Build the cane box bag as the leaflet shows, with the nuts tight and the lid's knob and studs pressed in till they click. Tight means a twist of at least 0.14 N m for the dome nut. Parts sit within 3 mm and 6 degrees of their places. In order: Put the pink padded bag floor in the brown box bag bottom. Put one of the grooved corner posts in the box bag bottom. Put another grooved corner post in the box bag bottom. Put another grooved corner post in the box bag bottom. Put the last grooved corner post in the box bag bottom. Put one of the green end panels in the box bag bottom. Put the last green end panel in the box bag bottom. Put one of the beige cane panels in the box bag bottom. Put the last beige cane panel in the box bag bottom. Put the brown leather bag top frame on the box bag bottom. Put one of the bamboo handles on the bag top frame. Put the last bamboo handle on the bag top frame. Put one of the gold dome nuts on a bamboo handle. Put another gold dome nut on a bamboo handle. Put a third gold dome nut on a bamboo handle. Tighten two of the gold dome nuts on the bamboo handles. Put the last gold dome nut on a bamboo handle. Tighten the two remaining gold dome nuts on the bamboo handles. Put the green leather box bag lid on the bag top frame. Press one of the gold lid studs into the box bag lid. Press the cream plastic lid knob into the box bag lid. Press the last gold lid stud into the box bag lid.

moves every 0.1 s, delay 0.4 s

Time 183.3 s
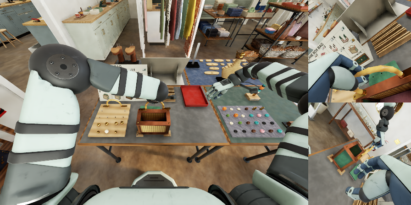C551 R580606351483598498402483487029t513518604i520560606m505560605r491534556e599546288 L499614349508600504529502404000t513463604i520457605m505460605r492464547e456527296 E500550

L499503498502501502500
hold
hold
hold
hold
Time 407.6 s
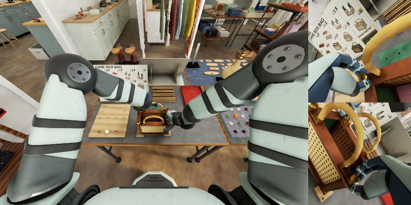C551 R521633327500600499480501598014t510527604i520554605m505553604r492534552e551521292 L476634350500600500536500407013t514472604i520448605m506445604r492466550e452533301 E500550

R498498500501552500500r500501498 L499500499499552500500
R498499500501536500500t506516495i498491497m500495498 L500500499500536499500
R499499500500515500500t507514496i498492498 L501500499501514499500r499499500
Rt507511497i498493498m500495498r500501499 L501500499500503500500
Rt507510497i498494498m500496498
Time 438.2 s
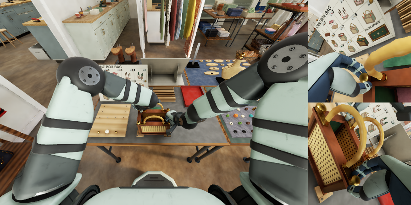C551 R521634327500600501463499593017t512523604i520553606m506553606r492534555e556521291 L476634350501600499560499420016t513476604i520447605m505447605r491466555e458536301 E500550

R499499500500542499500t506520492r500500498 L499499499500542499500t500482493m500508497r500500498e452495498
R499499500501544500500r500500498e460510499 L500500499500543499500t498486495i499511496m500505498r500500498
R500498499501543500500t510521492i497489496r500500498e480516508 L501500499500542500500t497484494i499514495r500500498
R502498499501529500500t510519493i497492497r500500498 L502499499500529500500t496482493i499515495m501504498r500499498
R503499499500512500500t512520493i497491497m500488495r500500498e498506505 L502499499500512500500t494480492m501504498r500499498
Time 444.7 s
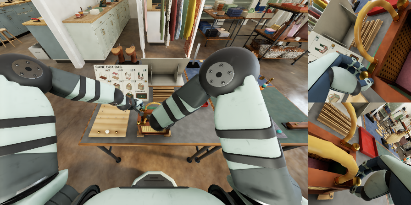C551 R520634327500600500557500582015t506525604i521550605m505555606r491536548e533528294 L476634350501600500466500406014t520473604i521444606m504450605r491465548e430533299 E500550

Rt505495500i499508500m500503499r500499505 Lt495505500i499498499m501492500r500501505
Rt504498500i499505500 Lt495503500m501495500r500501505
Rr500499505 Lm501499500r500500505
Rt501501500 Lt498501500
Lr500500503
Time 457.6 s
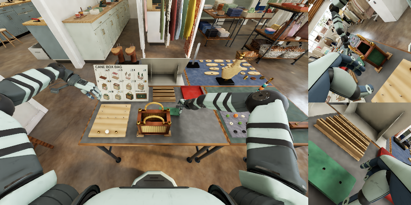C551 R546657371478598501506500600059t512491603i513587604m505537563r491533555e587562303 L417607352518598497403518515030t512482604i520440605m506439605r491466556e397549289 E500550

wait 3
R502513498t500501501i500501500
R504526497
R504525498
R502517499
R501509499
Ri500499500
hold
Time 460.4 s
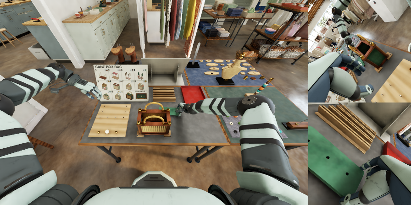C551 R547668371478598501506500600045t513500605i512578606m505537556r491533550e585570305 L417607352518598497403518515030t512482604i520440605m506439605r491466556e397549289 E500550

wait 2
R501483499
R501465499r500501499e507479495
R501451499e510471491
R500445498
R500441499
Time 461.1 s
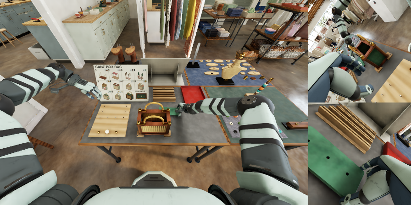C551 R547667371478598501506500600045t512500605i512578606m505538553r491535548e585570305 L417607352518598497403518515030t512482604i520440605m506439605r491466556e397549289 E500550

R500441500
R501441500
R501441499
R500441499e500474486
R500442500e498477486
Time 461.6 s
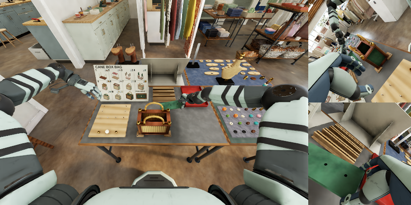C551 R547639371478598501506500600045t512500605i512578606m505538553r491536547e589553299 L417607352518598497403518515030t512482604i520440605m506439605r491466556e397549289 E500550

R501442500e495477487
R500442498
R493446492
R485454485500500499500
R473472474500499498500
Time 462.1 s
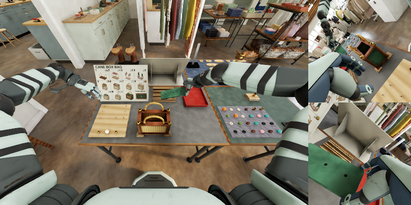C551 R547607371478598501506500600045t512500605i512578606m505538553r491536547e590536290 L417607352518598497403518515030t512482604i520440605m506439605r491466556e397549289 E500550

R462490464499498497500
R458499459499498497500
R459501459500498497500
R460504460500498498500
R462509462500498498500e478492502
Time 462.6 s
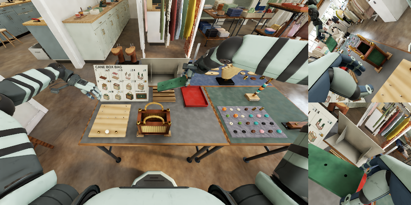C551 R538585363480598501505500600045t512500605i512578606m505538553r491536547e586524282 L417607352518598497403518515030t512482604i520440605m506439605r491466556e397549289 E500550

R471516471
R481519480500499499500
R492512490
Rt503530498
R501500498
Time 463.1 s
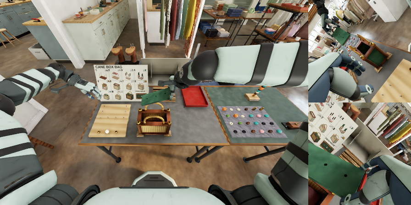C551 R516588342485599500501500600045t512500605i512578606m505538553r491536547e576516280 L417607352518598497403518515030t512482604i520440605m506439605r491466556e397549289 E500550

hold
hold
hold
R500513500
R499527500
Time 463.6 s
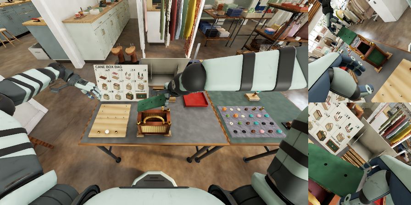C551 R512593338486599500501500600045t512500605i512578606m505538553r491536547e571516281 L417607352518598497403518515030t512482604i520440605m506439605r491466556e397549289 E500550

R500533499
R500532499
R500530499
R501528498
R501522498
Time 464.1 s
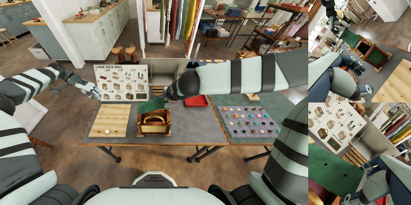C551 R511601339486599500501500600045t512500605i512578606m505538553r491536547e570518285 L417607352518598497403518515030t512482604i520440605m506439605r491466556e397549289 E500550

R501516498
R501508499
hold
hold
R501499498
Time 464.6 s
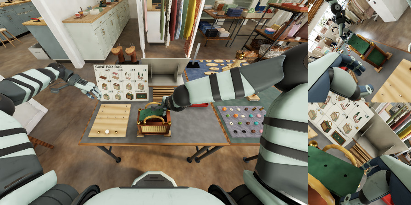C551 R511616339486599500501500600045t512500605i512578606m505538553r491536547e566524292 L417607352518598497403518515030t512482604i520440605m506439605r491466556e397549289 E500550

hold
R501499499
hold
R502498499
R503498499501500500500
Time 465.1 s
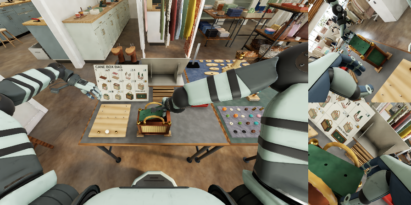C551 R511617339486599500501500600045t513500605i512578606m505538553r491536547e565525294 L417607352518598497403518515030t512482604i520440605m506439605r491466556e397549289 E500550

hold
R502500499
R501502499
R501503499
R501502498
R501502498
R503504499
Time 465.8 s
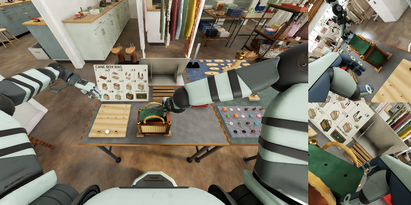C551 R512617339486599501501499600045t513500605i512578606m505538553r491536547e566525293 L417607352518598497403518515030t512482604i520440605m506439605r491466556e397549289 E500550

R505507499
R505508499
R505508498
R505508498
R504508499e504509507
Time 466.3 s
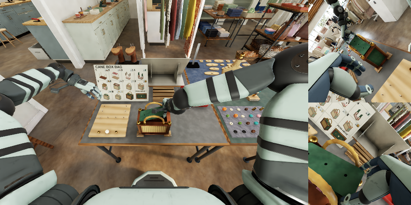C551 R512620339486599501501499600045t513500605i512578606m505538553r491536547e566526294 L417607352518598497403518515030t512482604i520440605m506439605r491466556e397549289 E500550

R504509499
R504509499
R503509499t501531498
R503509499
R503509498
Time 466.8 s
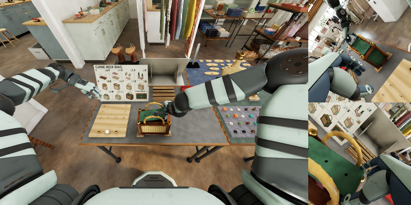C551 R514625339486599501501499600045t513500605i512578606m505538553r491536547e567530297 L417607352518598497403518515030t512482604i520440605m506439605r491466556e397549289 E500550

R502508498
hold
R501501499
hold
R501499499
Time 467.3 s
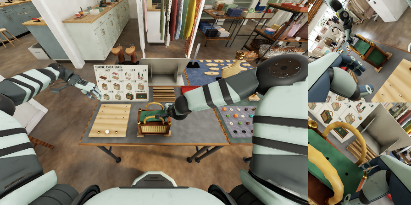C551 R516630339486599501501499600045t513500605i512578606m505538553r491536547e567533299 L417607352518598497403518515030t512482604i520440605m506439605r491466556e397549289 E500550

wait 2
R502501499
R502503500
R502505500
R502504499
R501502499
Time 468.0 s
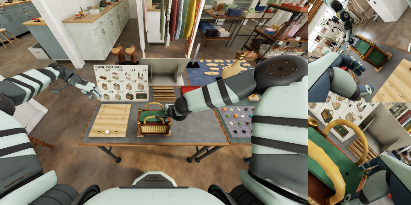C551 R516631339486599501501499600045t513500605i512578606m505538553r491536547e567534300 L417607352518598497403518515030t512482604i520440605m506439605r491466556e397549289 E500550

Rt500523500i501477499
Rt500508501i500492501
Rt500499500i500501500
hold
Ri500501500
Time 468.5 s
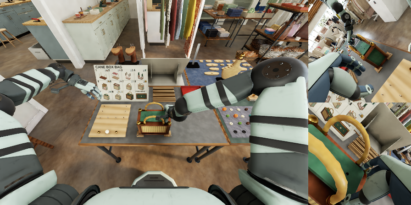C551 R516633339486599501501499600046t512500605i512578606m505538553r491536547e567536301 L417607352518598497403518515030t512482604i520440605m506439605r491466556e397549289 E500550

Rt500499500
Rt500498500i500502500
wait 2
Ri500502500m500499504r500499504
Rt500499500m500498506r500498505
Rm500499507r500498506
Rm500500505r500499505
Rm500500504
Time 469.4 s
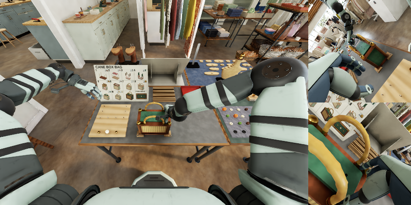C551 R516633339486599501501499600052t512496605i512582605m505538553r491536547e567536301 L417607352518598497403518515030t512482604i520440605m506439605r491466556e397549289 E500550

Rr500500502
hold
Rr500500501
hold
hold
